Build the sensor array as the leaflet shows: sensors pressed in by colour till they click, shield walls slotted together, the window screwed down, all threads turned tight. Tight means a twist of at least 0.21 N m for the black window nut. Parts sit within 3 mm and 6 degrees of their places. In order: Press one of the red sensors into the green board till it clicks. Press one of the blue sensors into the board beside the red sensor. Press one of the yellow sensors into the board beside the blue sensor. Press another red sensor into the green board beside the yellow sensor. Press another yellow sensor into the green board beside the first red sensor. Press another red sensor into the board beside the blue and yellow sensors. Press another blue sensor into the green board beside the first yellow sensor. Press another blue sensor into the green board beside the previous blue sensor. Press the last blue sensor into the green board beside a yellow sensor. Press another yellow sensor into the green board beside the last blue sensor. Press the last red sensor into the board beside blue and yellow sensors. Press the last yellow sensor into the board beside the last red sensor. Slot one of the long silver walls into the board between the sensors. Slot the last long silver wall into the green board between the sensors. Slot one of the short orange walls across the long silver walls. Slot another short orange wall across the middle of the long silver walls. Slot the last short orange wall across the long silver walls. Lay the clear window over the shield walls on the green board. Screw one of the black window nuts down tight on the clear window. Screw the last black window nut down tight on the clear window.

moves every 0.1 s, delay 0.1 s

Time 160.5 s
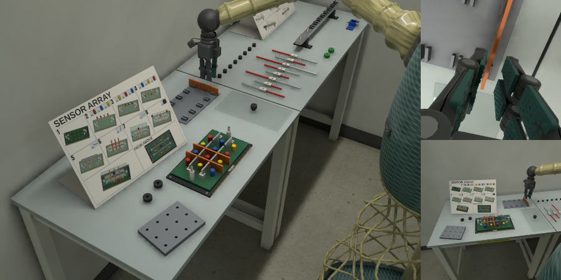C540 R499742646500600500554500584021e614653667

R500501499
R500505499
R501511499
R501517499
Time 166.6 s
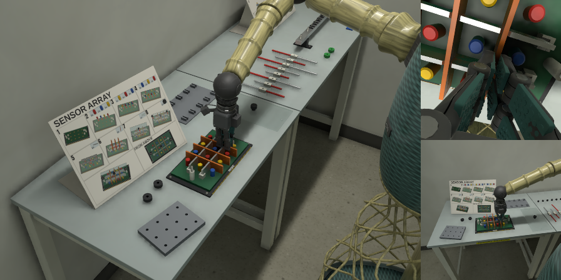C540 R514750548500600500552500586005e575649642

R500500500500500500510
R500500500500500500506
hold
hold
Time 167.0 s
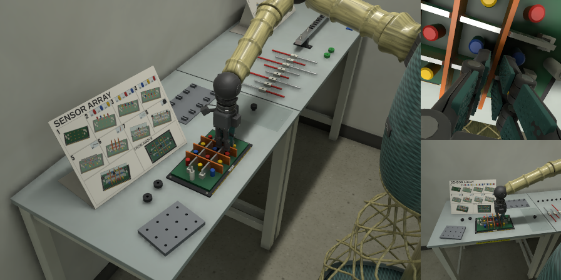C540 R514750548500600500552500586012e576649642

R500498499e500503500
R500491499
R500483500500501500500
R501473502500505500500
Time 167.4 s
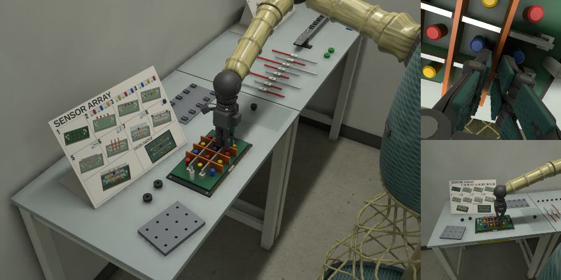C540 R514748548500600500552500586012e576650642

R503467505500510500500
R507471513500514500500
R510478522500517500526
R513487529500519499500e527498521
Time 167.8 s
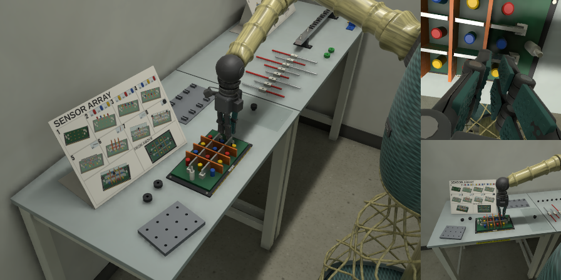C540 R516734554499600500568500573014e584642648

R514493531500519499500e529501522
R514498532500518500500e529504521
R514500532500518500500
R514501532500519499500
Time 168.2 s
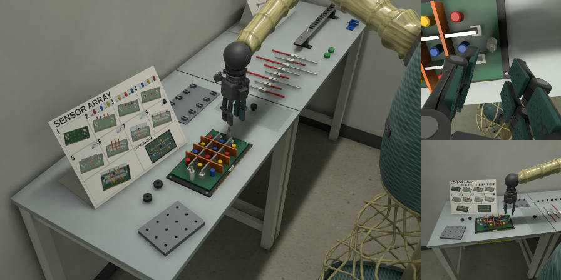C540 R522733568499600500586501551038e597644657

R515501532500519499500
R515501532501518500500
R514502532501518500500
R514501531500519499500
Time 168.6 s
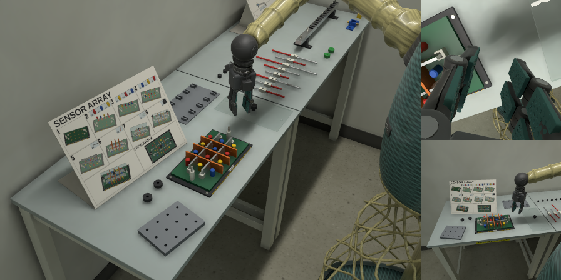C540 R528733580500600500596500529038e608645663

R515501531500518499500
R515501532500518500500e533510513
R514501532501518500500e535511514
R514501532501519500500
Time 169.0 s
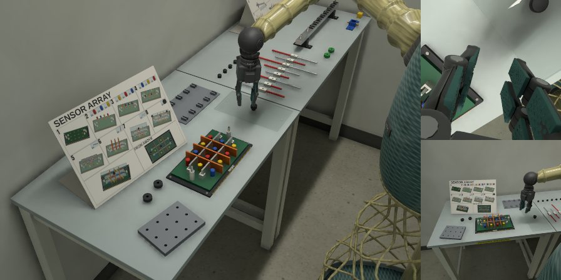C540 R535734596500600500600500498038e626649671

R514502531500519500500
R514505531500518499500
R514509530500518499500
R512516526501518500500
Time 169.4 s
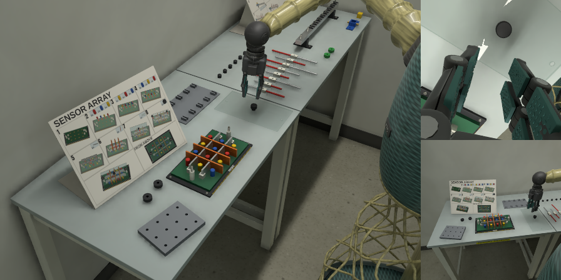C540 R541736608500600499596500473038e637652674

R509522520501518500500
R505522511500515500500
R502517504500510500500
R501509500
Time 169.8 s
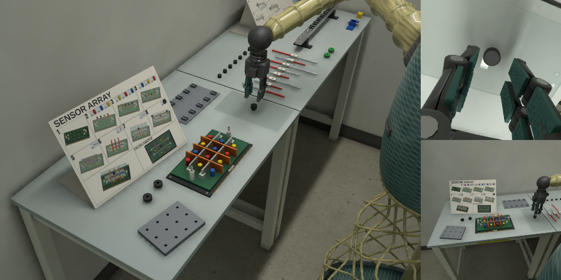C540 R544744616500600499587500451038e644656676

R500503499501501500500
hold
R500499499500500500500
R500500499
R500505500
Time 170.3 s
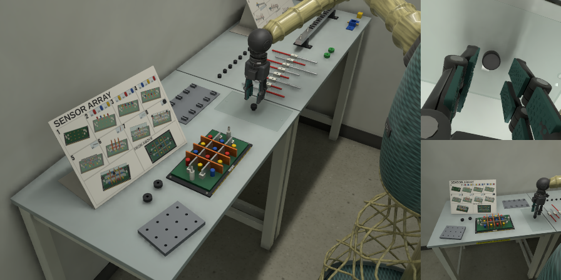C540 R544746616500600500586500449038e644656676

R501512500
R501519500
R501522500
R500520500
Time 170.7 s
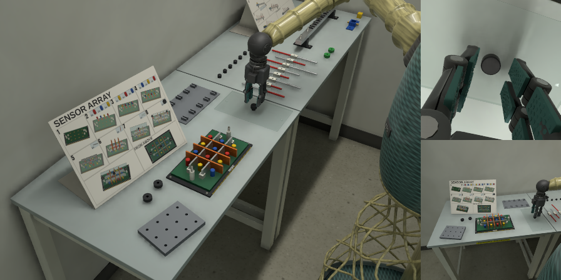C540 R545752616500600500586500449038e642657675

R500515500
R501508500
hold
hold
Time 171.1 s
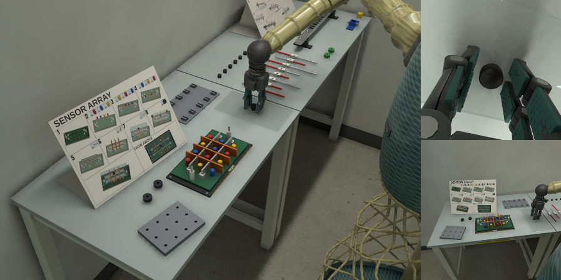C540 R545758616500600500586500449038e641658675

R500499499500500500462
hold
hold
hold
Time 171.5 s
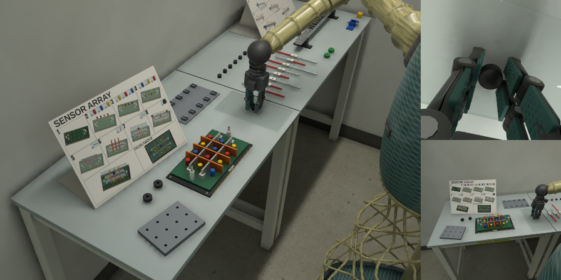C540 R545758616500600500586500449023e641658675

hold
hold
R500491499
R500481499
R500465499
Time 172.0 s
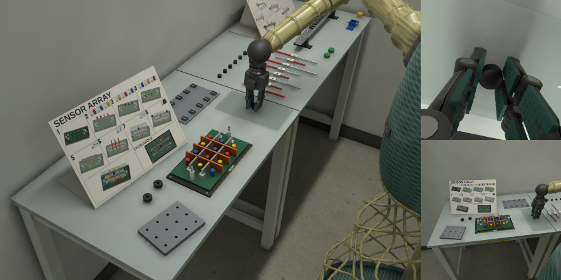C540 R545756616500600500586500449023e641658675

R500453499e513495502
R498452496500496500500
R496458492500491500500
R490469483500486500500
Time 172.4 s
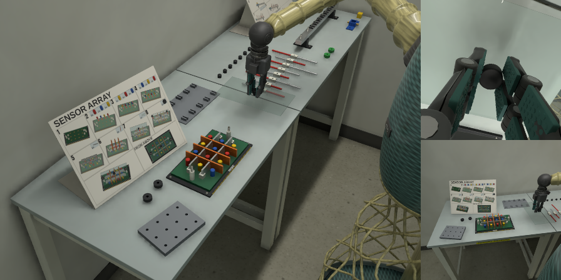C540 R544738615500600500588500452023e646655676

R485480473500483500500
R482489467501482500500
R481494466501481500500
R481497466500481500500e464492490
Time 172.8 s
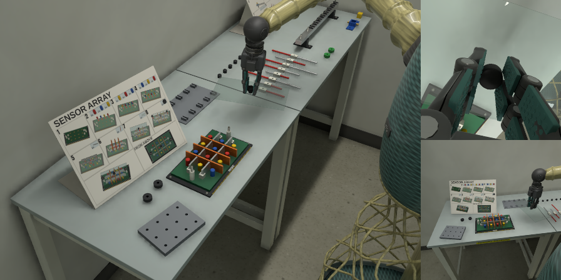C540 R538730604500600500597500476023e636650674

R482499466499482500500
R482500466499482500500
R482499466500481500500
R482498466500481501500
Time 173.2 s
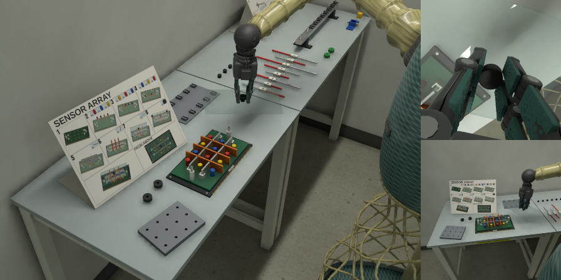C540 R530730589501600500600499505023e619646668

R482499466500482501500
R482499466500482500500e465497482
R482499466500482500500
R482500466500482501500
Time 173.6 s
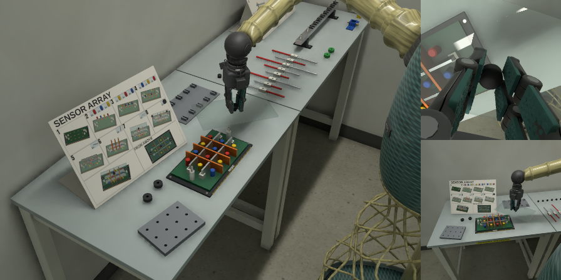C540 R521730575501600500595499532023e603643661

R482499466500481501500
R482499466500481500500
R482499466500482500500
R482500466499482501500e472502478
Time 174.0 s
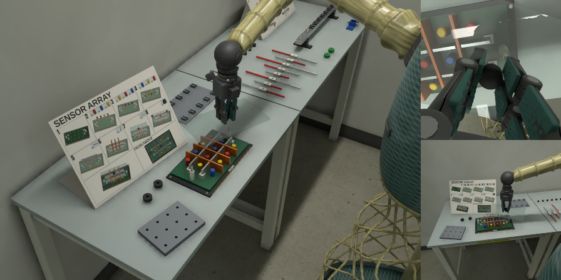C540 R512731558501600501580499561023e585641649

R482500467499482501500e474503479
R482502467500482500500e473503477
R483504468500482500500
R488507476500486501500
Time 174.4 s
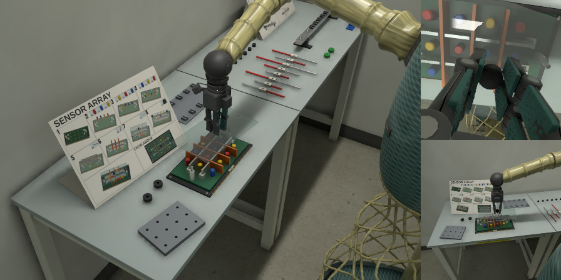C540 R504732544501600500560499580023e573643638

R493508486500490501500
R498505495
hold
hold
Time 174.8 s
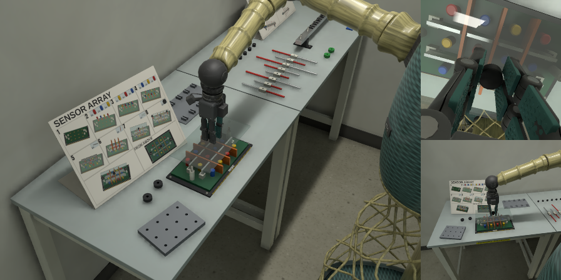C540 R502735541500600500552500585023e569644635

hold
hold
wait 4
R500504499500499500500
R500508499
